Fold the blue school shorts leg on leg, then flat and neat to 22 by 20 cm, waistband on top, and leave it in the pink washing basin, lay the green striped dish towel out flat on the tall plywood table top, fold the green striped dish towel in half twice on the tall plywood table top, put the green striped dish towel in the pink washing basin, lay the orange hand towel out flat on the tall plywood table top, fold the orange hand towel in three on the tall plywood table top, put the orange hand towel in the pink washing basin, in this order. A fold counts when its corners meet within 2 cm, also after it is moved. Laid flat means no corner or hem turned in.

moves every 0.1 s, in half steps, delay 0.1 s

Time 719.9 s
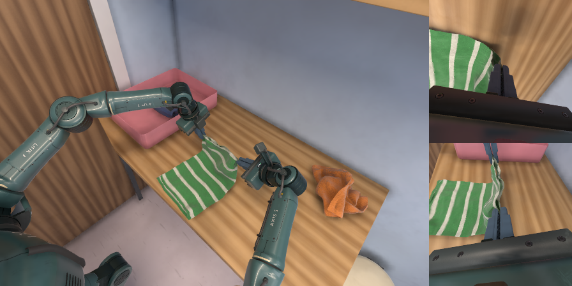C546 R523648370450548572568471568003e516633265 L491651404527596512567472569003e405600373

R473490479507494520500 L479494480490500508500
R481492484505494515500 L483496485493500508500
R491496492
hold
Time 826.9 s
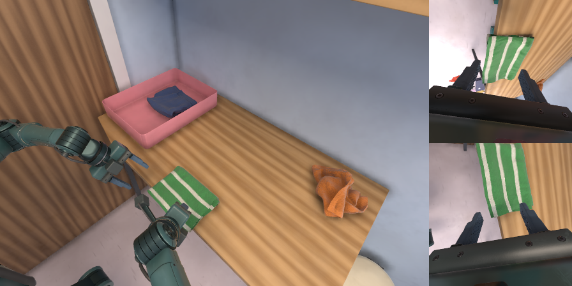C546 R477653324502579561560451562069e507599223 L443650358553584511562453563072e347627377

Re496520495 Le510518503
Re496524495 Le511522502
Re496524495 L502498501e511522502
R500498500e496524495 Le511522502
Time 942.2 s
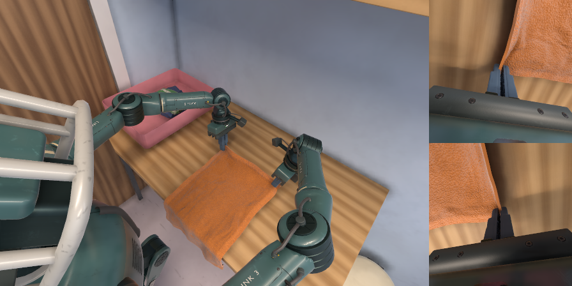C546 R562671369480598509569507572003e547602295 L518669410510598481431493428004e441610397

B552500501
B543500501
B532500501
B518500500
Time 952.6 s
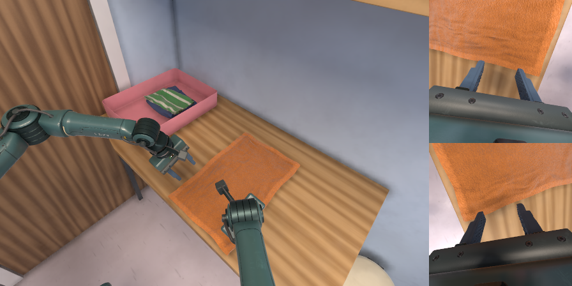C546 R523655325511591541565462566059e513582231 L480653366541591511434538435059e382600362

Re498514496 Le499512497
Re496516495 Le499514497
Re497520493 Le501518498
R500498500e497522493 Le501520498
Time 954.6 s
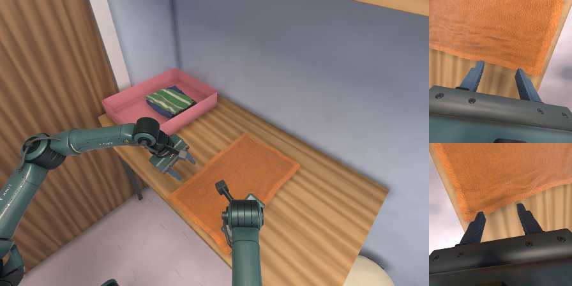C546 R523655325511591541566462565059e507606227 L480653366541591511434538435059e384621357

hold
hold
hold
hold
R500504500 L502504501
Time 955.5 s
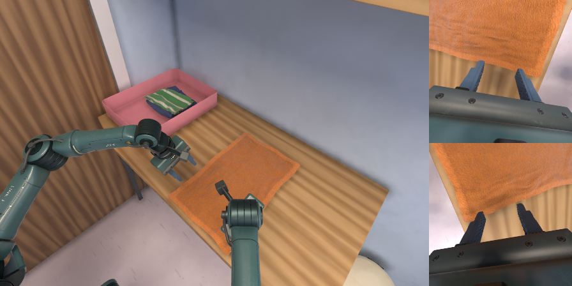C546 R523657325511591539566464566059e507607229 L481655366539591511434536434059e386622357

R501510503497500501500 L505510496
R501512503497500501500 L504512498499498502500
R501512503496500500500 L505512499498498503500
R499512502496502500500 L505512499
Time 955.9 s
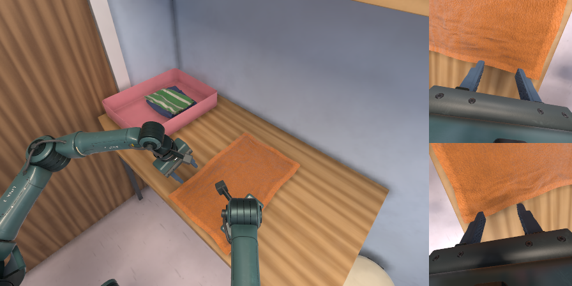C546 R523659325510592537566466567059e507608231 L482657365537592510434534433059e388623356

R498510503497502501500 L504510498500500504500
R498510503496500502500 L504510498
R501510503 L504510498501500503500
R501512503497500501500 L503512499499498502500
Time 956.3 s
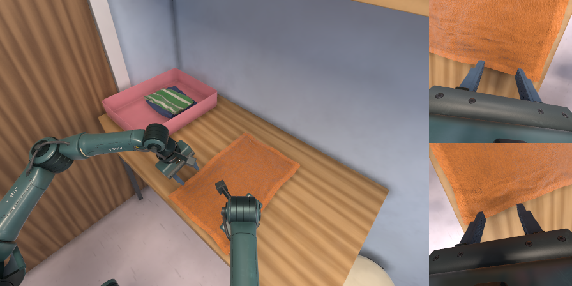C546 R523661326510593534567468568059e507609233 L483660365535593510433532433059e390623356

R501512503497500501500 L504512498498498503500
R501512503497500501500 L505512499
R499512502497500501500 L504512500500500504500
R499510502497500501500 L503510499
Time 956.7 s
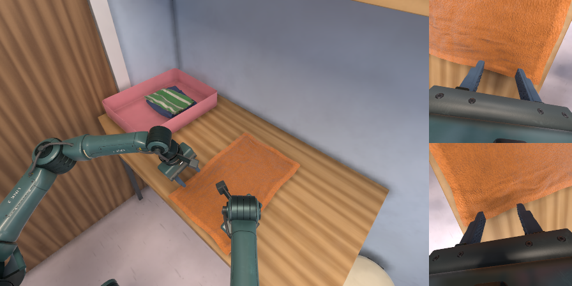C546 R523664327509594533567470568059e507610234 L484662365533594510433530432059e392624355

R499512502497500501500 L503512499498498503500
R501512503496502500500 L503512499498498503500
R501512503495502501500 L503512499
R501512503 L503510499501500503500
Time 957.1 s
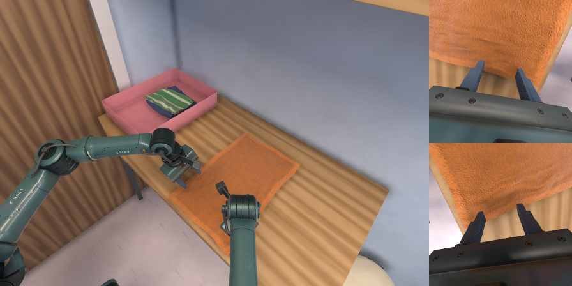C546 R523666327509595530567472568059e506611236 L484664364530595509433528431059e393625355

R499512502497500501500 L503512499500500504500
R499510502497500501500 L503512499
R501510503497500501500 L500512500498498503500
R501512503497500501500 L502512501
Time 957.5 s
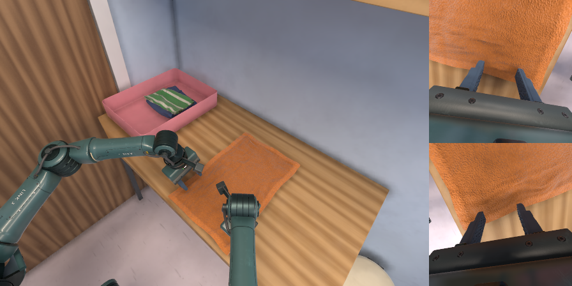C546 R523668327508596528568474569059e506612238 L485667364528596509433526431059e395626355

R501512503497500501500 L503512499501500503500
R501512503497500501500 L503512499501500503500
R500512500497500501500 L502510501498500503500
R500512500497500501500 L502512501498500503500
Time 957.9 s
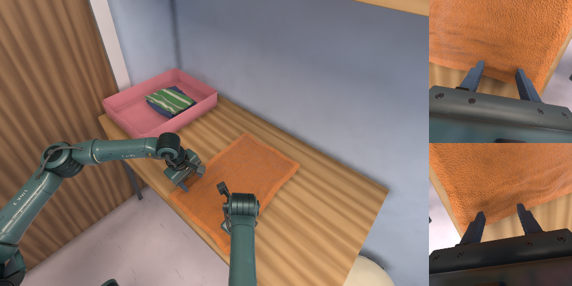C546 R523671328508596526568476569059e506613240 L485669364526596508432524431059e396627354

R501512503497500501500 L503512499
R501512503497500501500 L501512498501500503500
R499512502496502500500 L500512500500498504500
R500512500 L502512501
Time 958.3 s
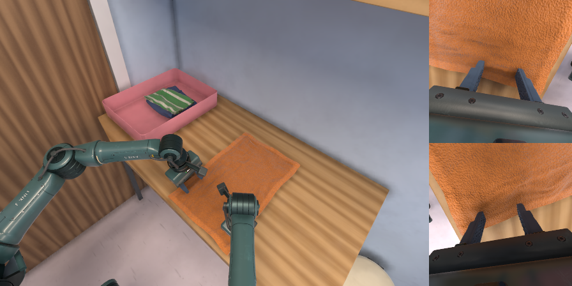C546 R523674328508597523568478570059e506615241 L485672364523597508432522430059e398628354

R502512501497500501500 L502512501499500502500
R502508501 L501508503499500502500
L500504500
hold
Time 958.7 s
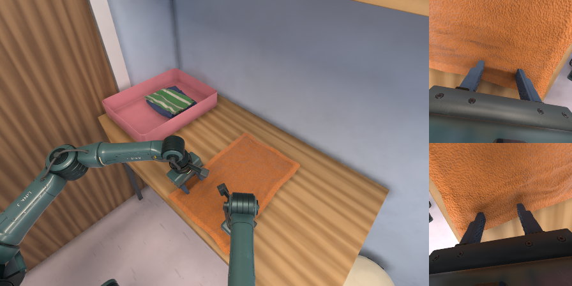C546 R523675328507597522568479570059e506615242 L486674365522597507432521430059e399629354

L500500500
hold
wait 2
R502500501
hold
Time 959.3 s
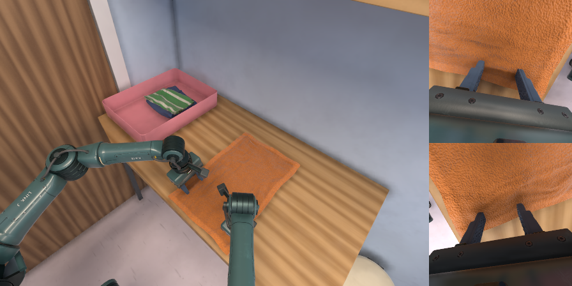C546 R523675328507597522568479570059e506615242 L486674365522597507432521430059e399629354

hold
hold
R500502500
R501504503499500502500 L500502500
L500506500502502501500
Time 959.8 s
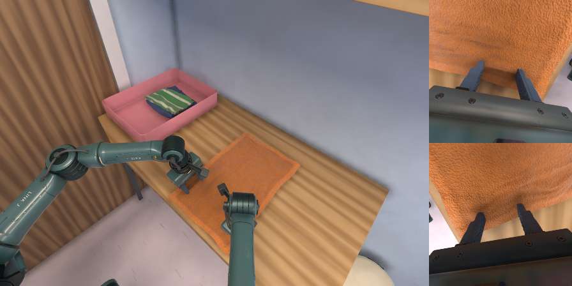C546 R524676329507597522568479570059e506616243 L486674365522597507432521430059e399629354

R499504502 L502506501
R500504500 L503506499
R502506501
hold
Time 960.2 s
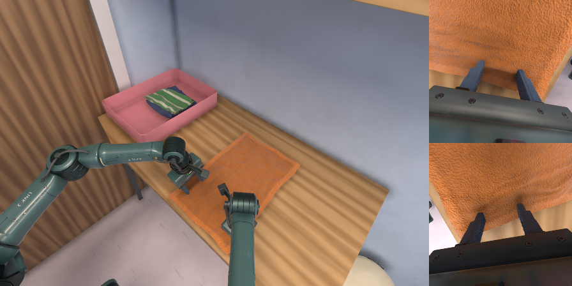C546 R523676329507597522568480570059e506616243 L486674365522597508431521431058e399629353

hold
R502506501 L500506500
hold
L502506501498500499503
L502506501500500500503
hold
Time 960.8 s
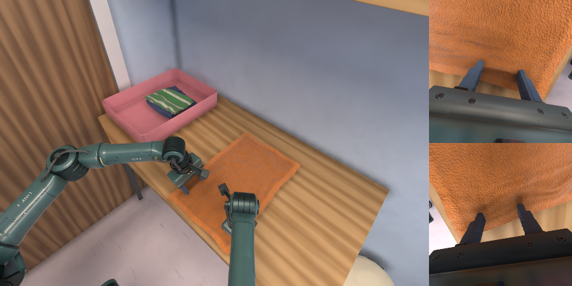C546 R523676329506597522569480570059e506617243 L486674365522597508431521431061e399629353

R502504501
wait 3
R500504500 L498506499
R498504499 L498506496
R498506496 L496506495
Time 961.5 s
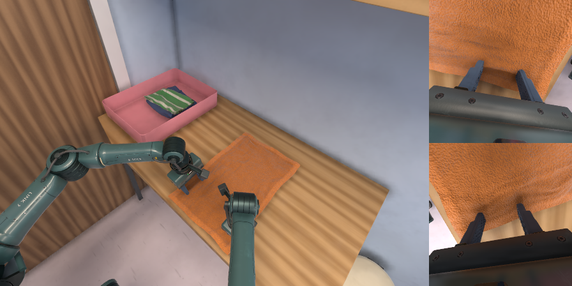C546 R523676329506597522568480570059e506616243 L486674364522597508431521431061e399629353

R494506494 L494506494
R492506490 L492506493
R490506489 L490508489
R490508489 L490508489
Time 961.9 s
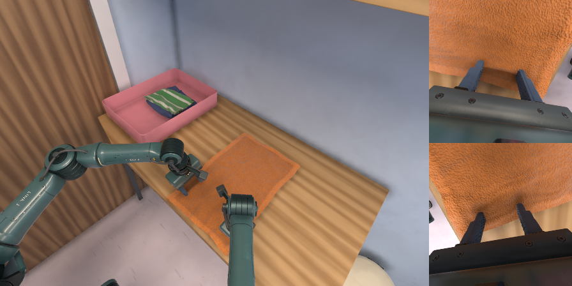C546 R522676327507597522568480570059e506615241 L484674363522597508431521431061e397629354

R490508489 L490508489
R491508488 L490508489
R491510488 L488508488
R489510487 L488510488
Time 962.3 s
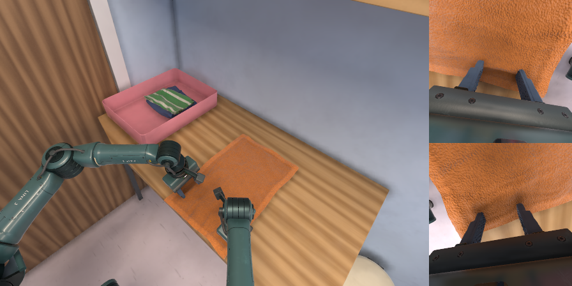C546 R520676325507597522568479570059e507614239 L482674361522597508431521431061e395628355

R488510488 L488510488
R490510489 L490510489
R490510489 L491510492
R492510490 L492510493
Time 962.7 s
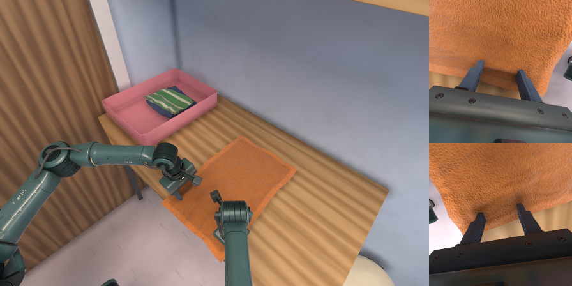C546 R518676323507597522568479570059e507613237 L480674359522597508431521431060e393628356

R495508492 L492508493
R499508495
hold
hold
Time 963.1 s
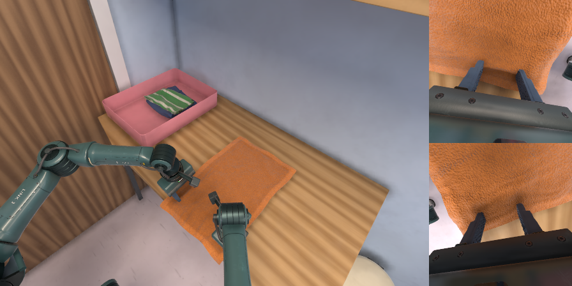C546 R517676322506597522568480570059e508613236 L479674358522597508431521431061e392628356

hold
R499500497498502499500 L498500499498500499500
R498492496499502497503 L497492498
R494482494505500496500 L493482496501500494500
R493474489512498491500 L491474492507500488500
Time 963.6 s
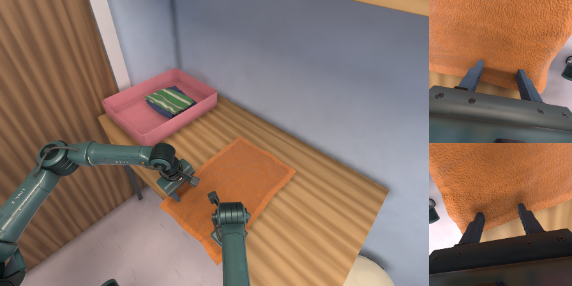C546 R516675322508597523569478569062e507611235 L478673357523597508431522431061e391627357

R490472482519498488500 L484472488511502481500
R485476475524496487500 L476476486514502476500
R482480468528496484500 L468480483516502473500
R480484463526496483503 L466482479516504473503
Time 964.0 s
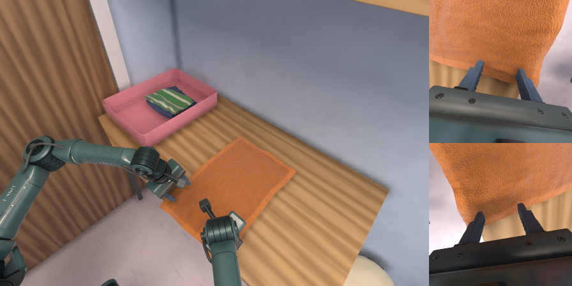C546 R513669317517591539564460566062e508606221 L474668355539590517436540434061e379625360

R479490462526498483500 L464488478515504474500
R478494463525498485500e511506432 L464492478515504474500
R474500461526496483500e517524436 L462500475517504475500
R474506461525496482503e521530442 L461508472519502476503
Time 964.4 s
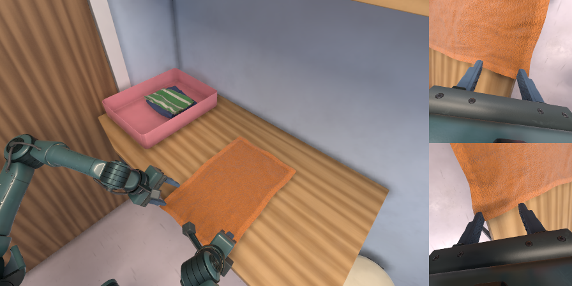C546 R508668309527579555556441557065e510606207 L466666350556579526444559442064e364627362

R473512463526496480500e516528454 L461514472521502477500
R476518467523498481500 L464518474521504477500
R483524478522498483500 L478524482517504480500
R493528489521496485500 L487530490516502481500
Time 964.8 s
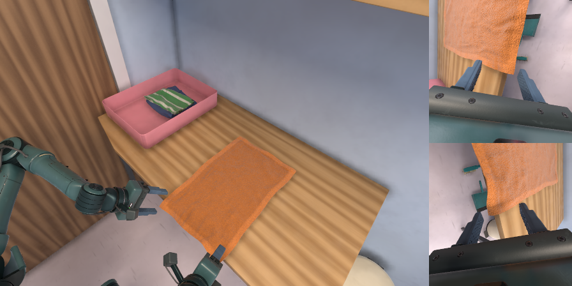C546 R503671302535564568546425547068e514612199 L459669345569564535454576453067e355632363

R498536496517496487500 L495538497514502485500
R498538499514498488503e525560505 L498540499511502486503e495528504
R500534500511500490500e523560504 L498534499509502489500e498524503
R503524499508500495500e515546502 L498526499506500494500
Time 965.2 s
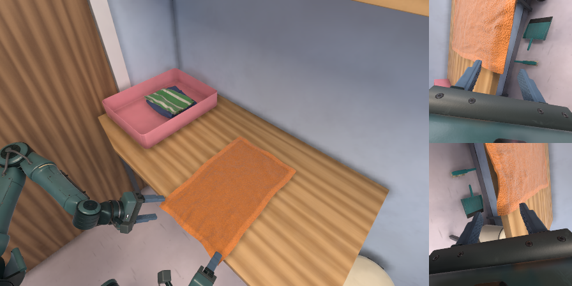C546 R503679301539553575538416539071e518624199 L458677344575553539462584460070e354638363

R502510501 L499514502504500498500
R500504500501500498500
hold
hold
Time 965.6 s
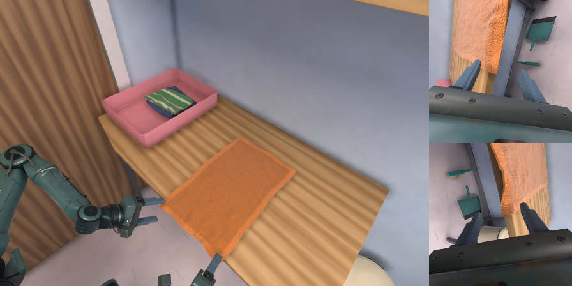C546 R503681301540551576537415538071e519627200 L458679344576551540463585462070e354640364

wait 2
R501500503 L502500501
R504500505 L505500503
R505500508 L507500504
R507500509500498500500 L508500507
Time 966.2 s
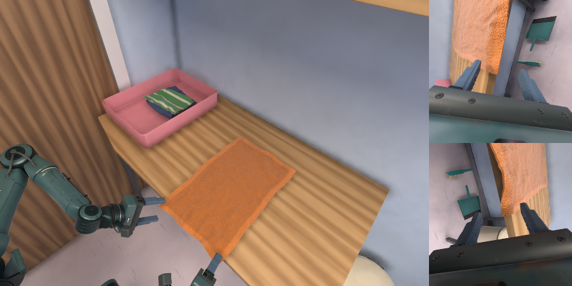C546 R504680302540551576537415538071e519626200 L459679345576551540463585462070e355639364

R507500509 L508500507
R508502510500500500497 L509500508
R508500510500500500497 L509500508
R507500509 L508500507
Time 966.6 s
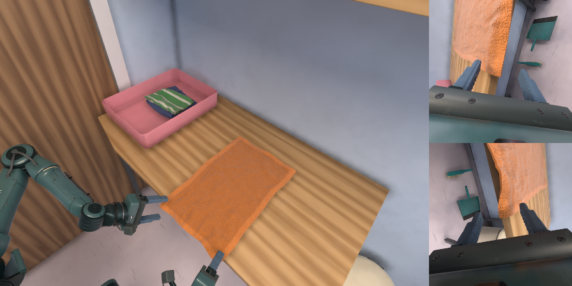C546 R505681304539552576537415538068e519627201 L460679347576551540463585462070e355639364

R507500509 L508500507500500500497
R507500509 L508500507500500500497
R508500510 L509500508
R508498510 L509500508
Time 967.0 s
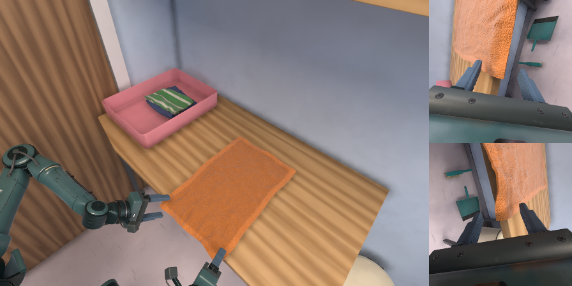C546 R507681306539551576537415538068e520627202 L462679348576551540463585462067e356639364

R507500509 L509502508
R507500509 L508500507
R507500509 L508500507
R507500509 L508500507
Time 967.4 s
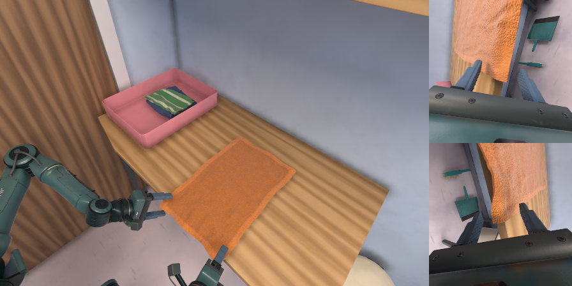C546 R508681308539551576537415538068e520627203 L464679350576551540463585462067e357640364

R505500508 L506500506
R504500505502500501500 L505500503
R502498504 L505500503
R503498502500498500493 L503498502500500500493
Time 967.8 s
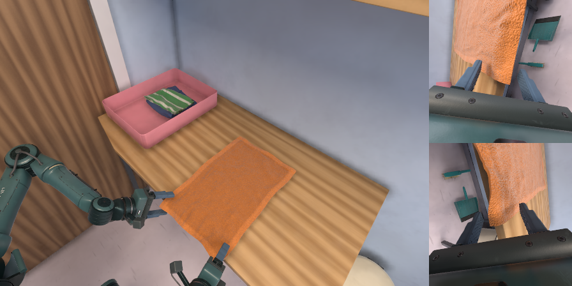C546 R509680309539551577537415538068e520627203 L465679351576551540463585462067e358640364

R502496501 L502496504
R500492500500500500486 L502492501500500500486
R500490500 L500490500
R498490499500500500490 L498488499500500500490
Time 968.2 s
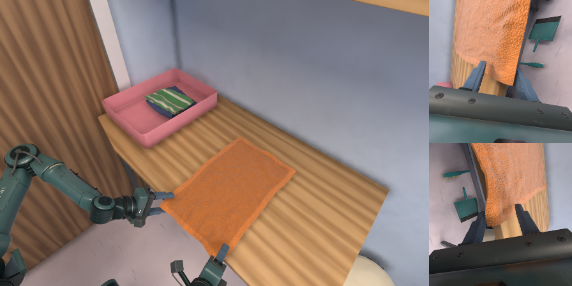C546 R509679309539551577537415538053e519626203 L466677351576552540463585462053e358639364

R498490499 L497490498
R497492498500500500482e497488498 L496490495500500500482
R496494495 L494492494
R494494494500500500484 L494492494501500498484
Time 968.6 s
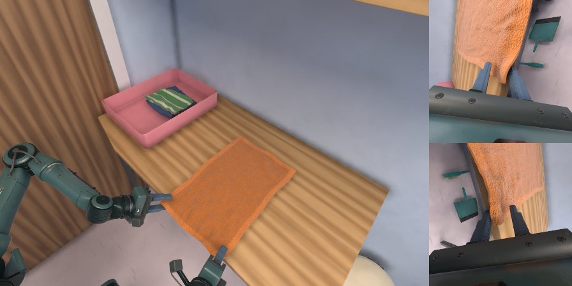C546 R509677308538551577537415538027e519624202 L465675350576552540463585462026e357638364

R495496492 L494496494
R496496495 L496498495500500500500
R498498496
L500498500
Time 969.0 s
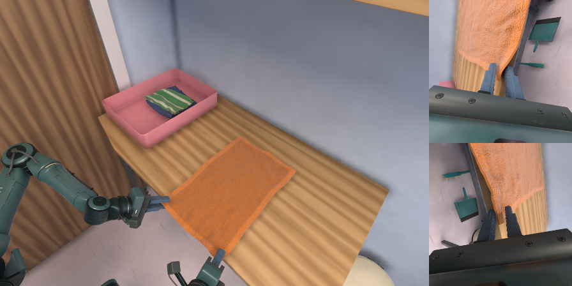C546 R508676307538551577537415538019e519624201 L464675349576551540463585462018e357638364

hold
hold
R500500500500500500493 L500500500500500500493
R500502500 L498502499
R498504499500502500483 L497504498500500500485
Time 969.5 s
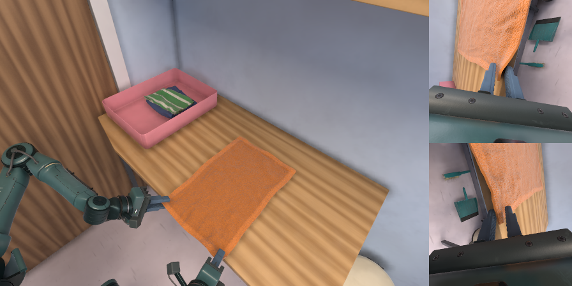C546 R508676307538551577537415538013e519624201 L464675349576551540463585462011e357638364

R498506499 L497506498
R497506498 L497508498
hold
hold
